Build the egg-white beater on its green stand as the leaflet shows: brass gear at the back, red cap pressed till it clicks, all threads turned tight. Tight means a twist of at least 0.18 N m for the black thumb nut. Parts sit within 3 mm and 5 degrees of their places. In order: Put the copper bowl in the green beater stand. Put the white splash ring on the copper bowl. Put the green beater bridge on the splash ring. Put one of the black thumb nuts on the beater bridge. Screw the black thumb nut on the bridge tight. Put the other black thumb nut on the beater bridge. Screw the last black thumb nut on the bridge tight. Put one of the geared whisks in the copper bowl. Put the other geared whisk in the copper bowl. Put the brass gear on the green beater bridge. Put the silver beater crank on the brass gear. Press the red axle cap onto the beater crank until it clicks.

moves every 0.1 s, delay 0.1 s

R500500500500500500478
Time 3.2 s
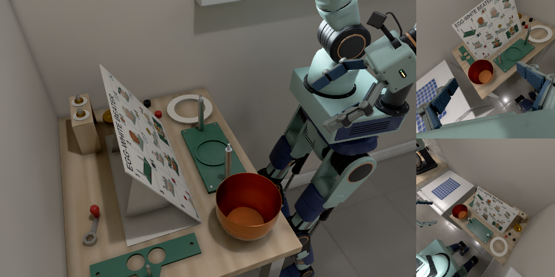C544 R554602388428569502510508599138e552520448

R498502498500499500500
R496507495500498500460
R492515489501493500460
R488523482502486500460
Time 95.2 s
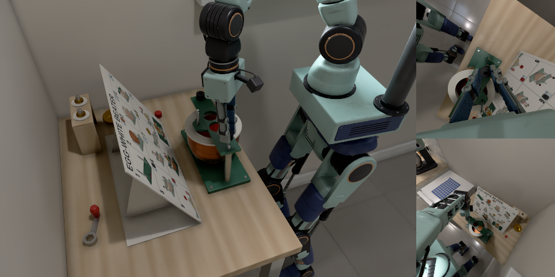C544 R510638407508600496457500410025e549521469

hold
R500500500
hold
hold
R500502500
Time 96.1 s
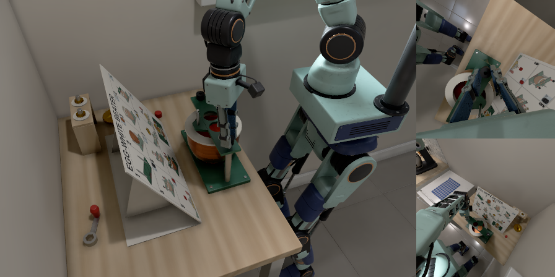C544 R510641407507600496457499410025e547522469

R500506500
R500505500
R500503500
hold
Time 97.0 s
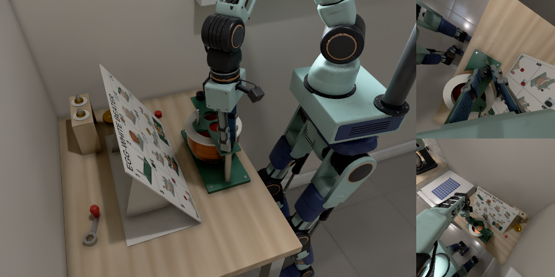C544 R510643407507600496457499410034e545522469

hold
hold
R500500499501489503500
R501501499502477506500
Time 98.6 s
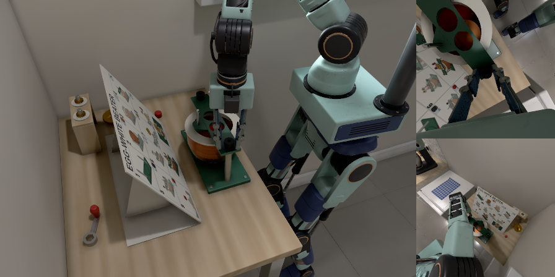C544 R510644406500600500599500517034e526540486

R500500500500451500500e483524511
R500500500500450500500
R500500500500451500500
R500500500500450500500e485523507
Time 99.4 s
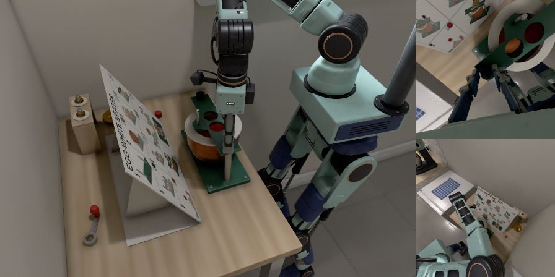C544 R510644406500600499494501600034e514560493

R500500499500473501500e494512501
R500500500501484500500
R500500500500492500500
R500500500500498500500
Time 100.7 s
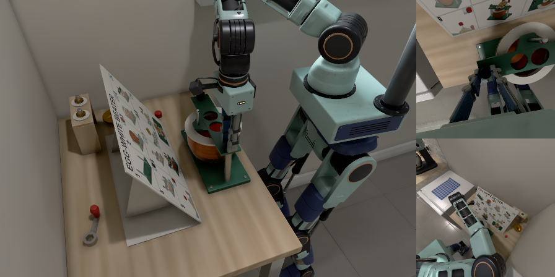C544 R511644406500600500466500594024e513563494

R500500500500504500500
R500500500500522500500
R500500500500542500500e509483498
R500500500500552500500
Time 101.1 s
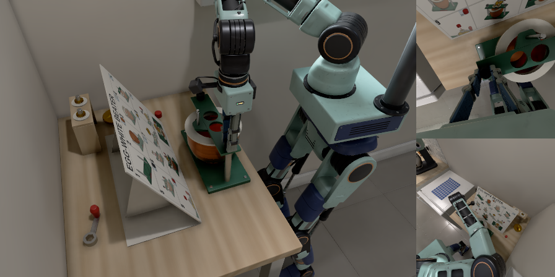C544 R511644406500600500487500599024e515559493

R500500500500554500500e513476495
R500500500500554500500
R500500500500553500500e514476493
R500500500500553501500
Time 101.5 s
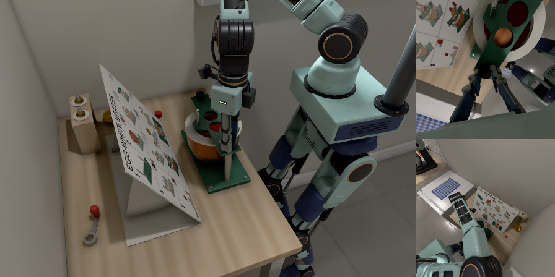C544 R511644406501600499563500578024e520549490

R500500501500553501500e517476490
R500500501500554500500
R500500501500553500500
R501500501501554500500e520476484
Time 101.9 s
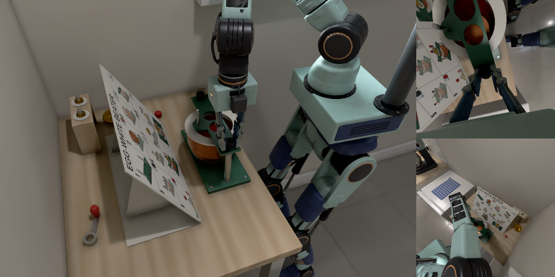C544 R510644406500600499600500509024e528538485

R501500501501553500500
R501500501501553500500e520479482
R501500501501552500500
R501500501500553500500
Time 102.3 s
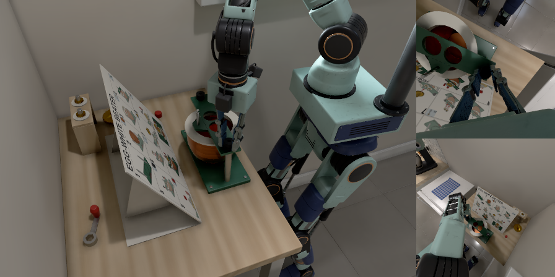C544 R510644406500600499576499435024e537529478

R501500501500553500500e520483480
R501500501501554500500
R501500500501553500500e518488481
R501500500500553500500
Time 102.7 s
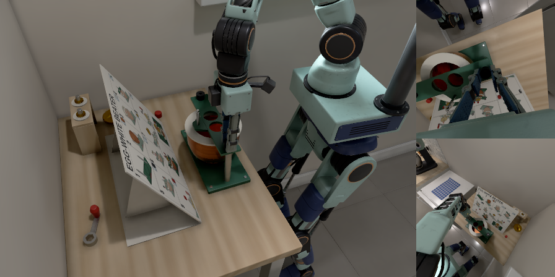C544 R510644406500600499506499400024e545522469

R501500500500554500500
R501500500501554500500e513492484
R501500500500553500500
R501500500500554500500
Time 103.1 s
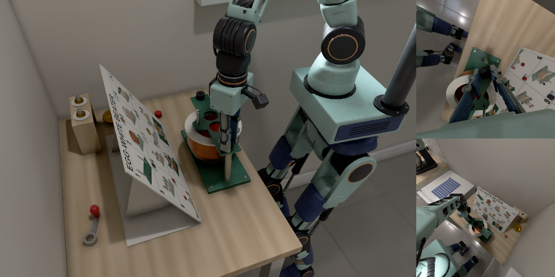C544 R510644406500600499433499426024e552519462

R501500500500550500500
R501499500500531500500
hold
hold
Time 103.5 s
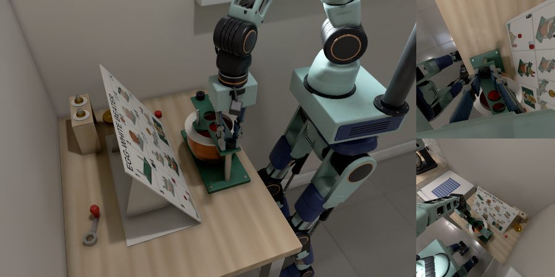C544 R510644407499600499403499475024e555518459

R501499500500500499500
hold
hold
R501499500500500500510
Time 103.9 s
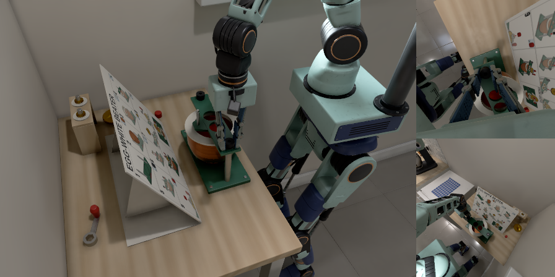C544 R510644407500600499403500475024e555518459

R501499500500500500507
hold
hold
R499501500500496500500
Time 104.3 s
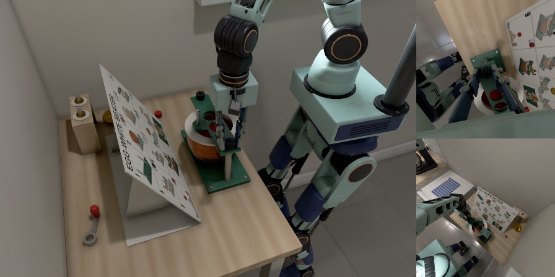C544 R511644407500600499403499475031e555518459

R500501500500478500500e492503507
R500500500500459500500
R499500500500450500500
R500500500500447500500e487506513
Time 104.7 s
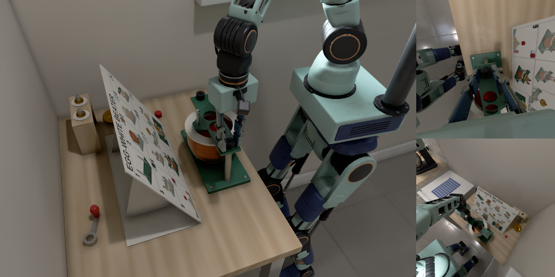C544 R510644407500600499421499438031e552519462

R500500500500448500500
R500500501500448500500e485509516
R500500500500448500500
R500500500500448500500e482512518
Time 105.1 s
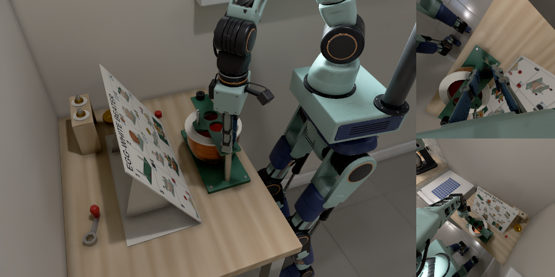C544 R511644406500600499488499401031e546522469

R500500500500448500500
R500501500500448500500e480516519
R500501500500448500500
R500500500500447500500e478519519
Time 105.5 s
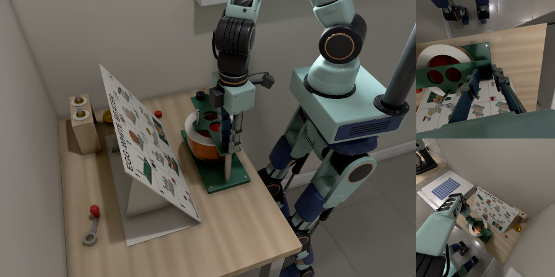C544 R511644406500600499562499421031e537529478

R500500500500447500500
R500500500500448500500e479522517
R500500500500448500500
R500500500500448500500
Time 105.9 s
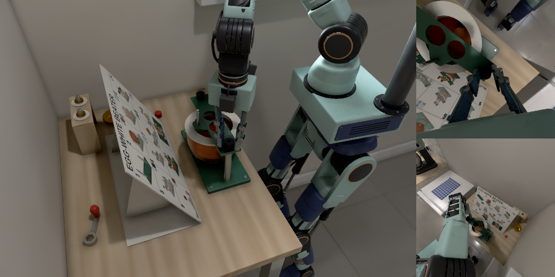C544 R511644406500600499599500488031e528538486

R500501500500448500500e481524512
R500501499500448500500
R499500499500448501500e483525509
R500500500500448501500
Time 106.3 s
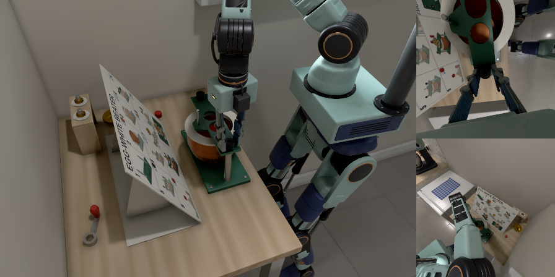C544 R510644406500600499579500562031e521548491

R500500500500447500500e485525507
R500500500501447500500
R500500500501449500500e487524504
R500500500500449500500
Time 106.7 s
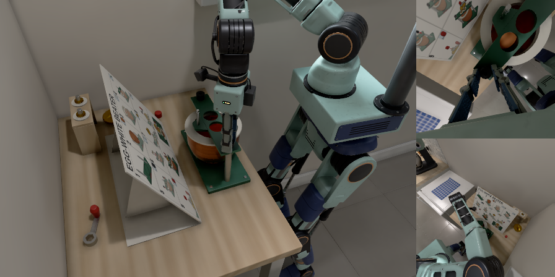C544 R510644406500600500511500599031e515559493

R500500500500448500500
R500500500500448500500e489522502
R500501500500448500500
R500501500500452500500
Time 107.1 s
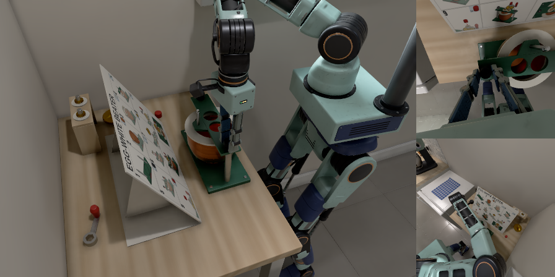C544 R511644406500600499438501578031e510569495

R501500500500470501500e495513499
hold
R500500500500498500500
R499500500500500500468
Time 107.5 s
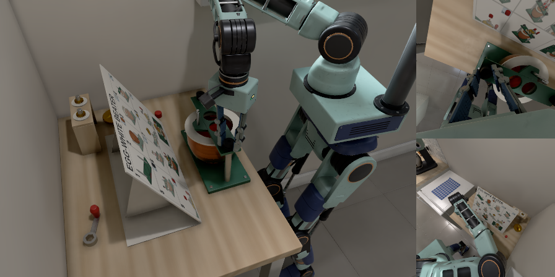C544 R511644407500600499414500551031e509572495

hold
R500500500
hold
R500500500500504500500
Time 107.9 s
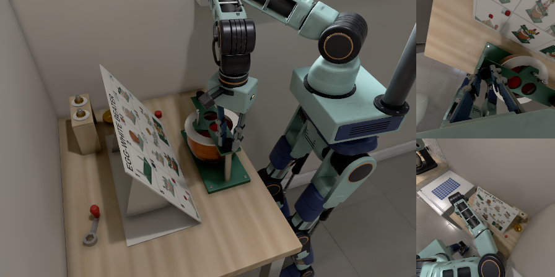C544 R511644406500600499414500551024e509572495

R500500500500522500500
R500500500500541500500
R500500500500551500500e508480498
R500500500500553500500
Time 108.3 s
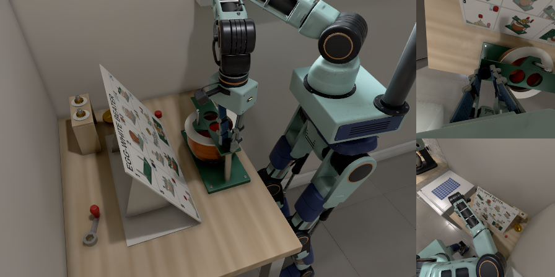C544 R511644406500600499442500581024e511565494

R500500500500552500500
R500500500500551500500e511479497
R500500500500553500500
R501500500499552500500
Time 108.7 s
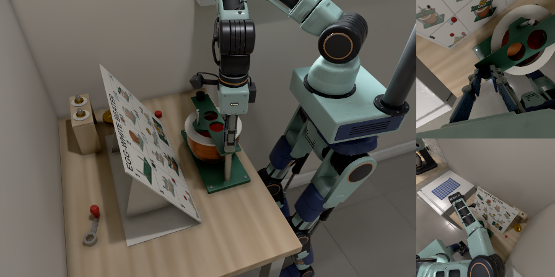C544 R510644406500600500516500599024e516556492

R501500500499552500500e514477495
R501500500500552500500
R501500500500553500500e514477490
R501500500500552500500
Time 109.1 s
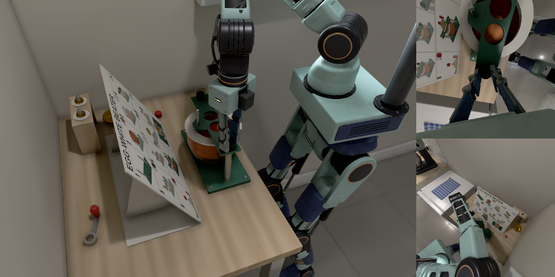C544 R510644406500600499581501559024e523545489

R501500500500553500500
R501500500500553500500e519477486
R501500500500552500500
R501500500500552499500
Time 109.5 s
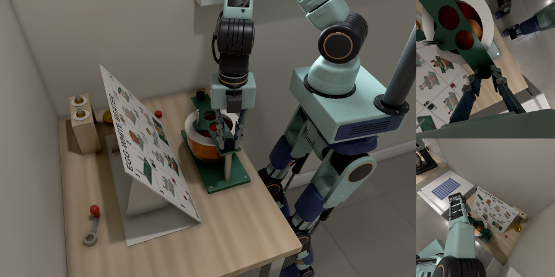C544 R510644406500600499599500483024e531535483

R501500500500551499500e518481483
R501500500500551500500
R501500500500553500500e520483481
R501500500501552500500
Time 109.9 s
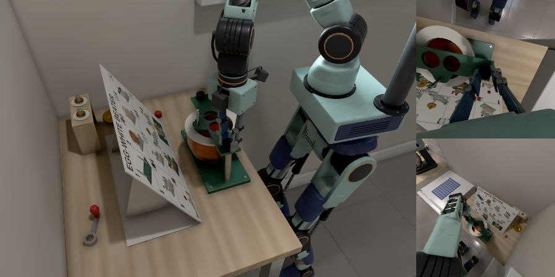C544 R510644406500600499559499419024e539527476

R501500500500553500500
R501500500500553500500e518488482
R501500500500552500500
R501499500500551500500
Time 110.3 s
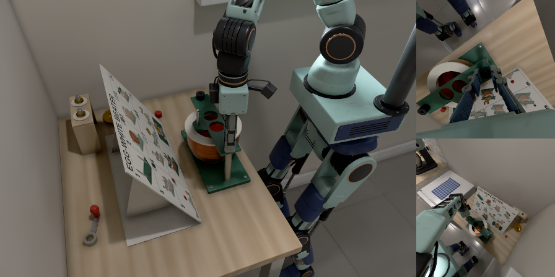C544 R510644406500600499483499401024e547521467

R501499500501551500500e512493485
R501499500501553500500
R501499500500552500500
R501499500500549500500
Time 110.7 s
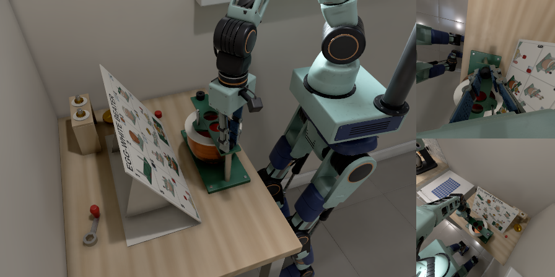C544 R510644406500600499419499442024e553519461

R501499500500531500500
hold
hold
hold
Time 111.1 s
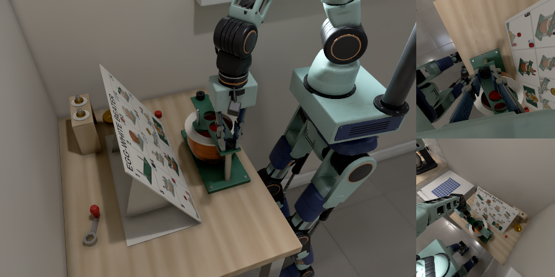C544 R510644406500600499403499475024e554518459

R501499500500500500510
R501499500500500500508
hold
hold
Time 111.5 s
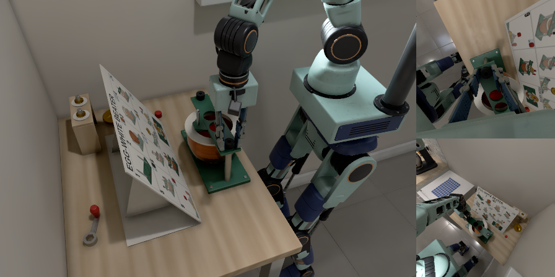C544 R511644406499600499403499476032e555518459

R499500501500488499500e494502505
R500500501500467500500
R499501501500452500500e489505512
R500501500500449500500
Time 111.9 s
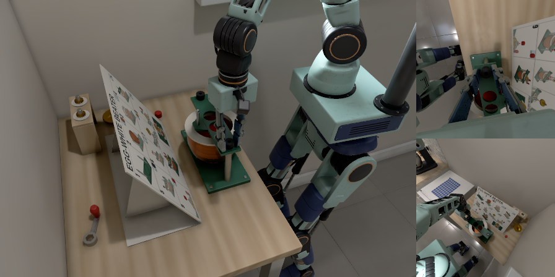C544 R511644407500600499421499438032e552519462

R499500499500448500500e486507515
R500500500500448500500
R500500500500448500500
R500500500500448500500e483511518
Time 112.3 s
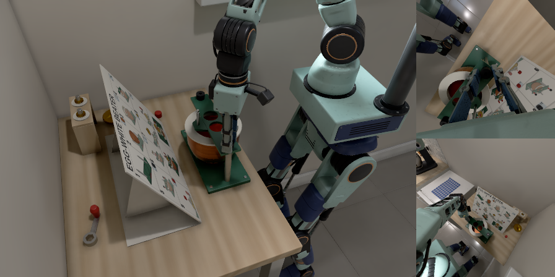C544 R510644406500600499488499401032e546522468

R500500500500448500500
R500500500500448500500e480515520
R500500500500448500500
R500501500500448500500
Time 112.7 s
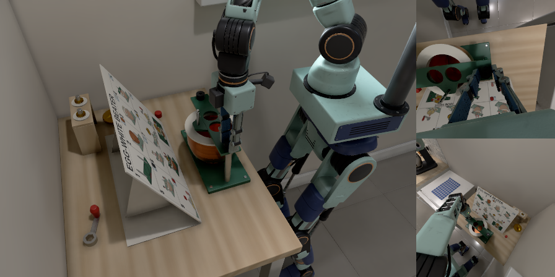C544 R511644406500600499562499421032e538528477

R500501500500448500500e479520518
R500500500500449500500
R500500500500448500500e479523517
R500500500500448500500
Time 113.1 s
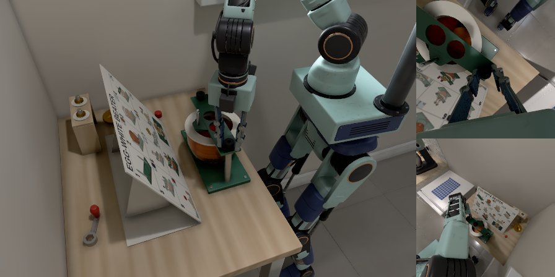C544 R511644406500600499599500488032e529537485

R500500500500448500500e481524513
R500500500500447500500
R500500500500448501500e482525510
R500501500500448501500
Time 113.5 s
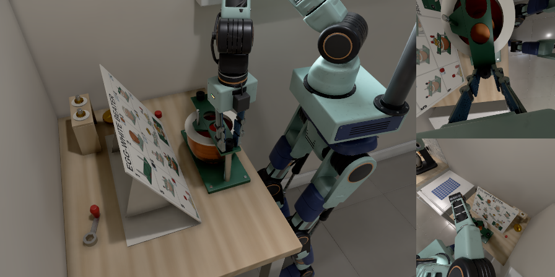C544 R510644406500600499579501562032e521548491

R500501500501448500500
R500500499501448500500e486524505
R500500499500447500500
R500500500500448500500
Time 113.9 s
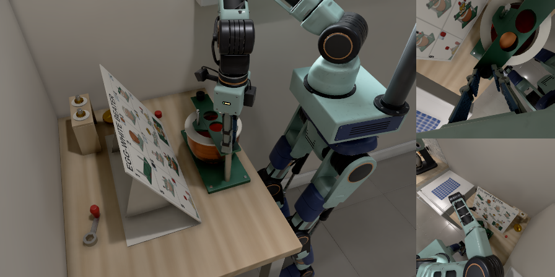C544 R510644406500600499511501599032e515558493

R500500500500449500500e488523503
R500500499500447500500
R500500500500448500500e490522502
R501500500500448500500
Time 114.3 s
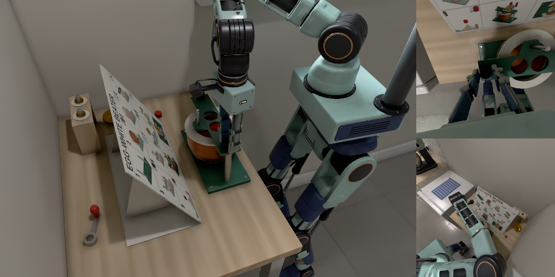C544 R510644407500600499438501579032e511568495

R500500500500459501500
R500501500500481500500
R500500500500496500500
R500500500
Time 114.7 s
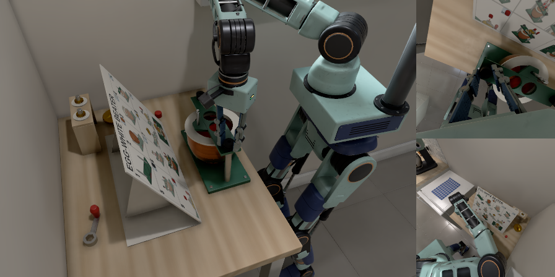C544 R510644406500600499414501551032e509571495

R500500500500500500468
hold
hold
hold
hold
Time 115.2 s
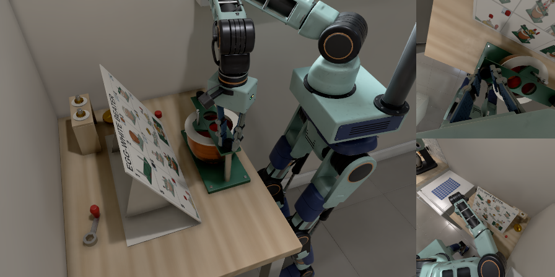C544 R511644406500600499414501551024e509571495

hold
R500500500500512500500e501498499
R500500500500533500500
R500500500500547500500e507482498
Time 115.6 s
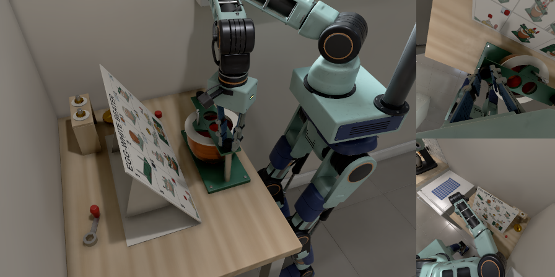C544 R511644406500600499422501562024e510569495

R500500500500551500500
R500500500500552500500e509479497
R501500500500552500500
R501500500500552500500e511478496
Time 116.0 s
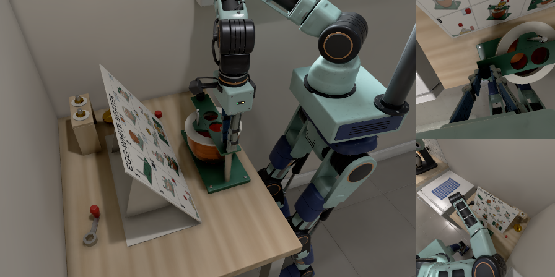C544 R510644406500600499487501599024e514560494

R501500500500552500500
R501500500500553500500
R501500500500552500500e514478493
R501500500500552500500
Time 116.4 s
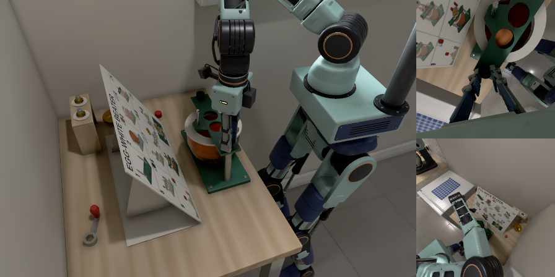C544 R510644406500600499561501579024e520550491

R501500500500552500500
R501500500500552500500e516477489
R501500500500552500500
R501500500500552500500
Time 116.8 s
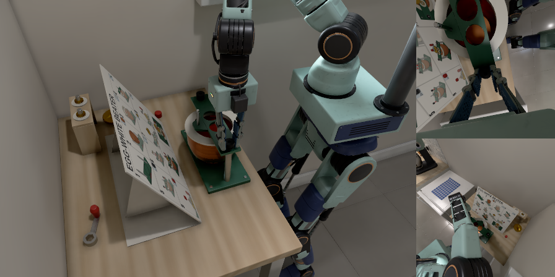C544 R510644406500600499599500513024e527539486

R501500500500552500500e519478485
R501500500500553500500
R501500500500552500500
R501500500500553500500e520482483
